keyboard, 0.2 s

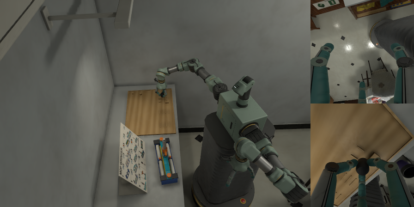R -26 1541 1646, -1 100 0, 99 1 15, 27, tips 0 -20 145, 19 11 145, -19 10 145. L 356 1220 673, 0 100 0, -30 0 95, 142, tips 0 82 147, 71 -41 147, -71 -41 147. Base. Camera 1624, -4 71 71, 100 6 0

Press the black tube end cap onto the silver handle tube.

R> r6 s15 q1 x15
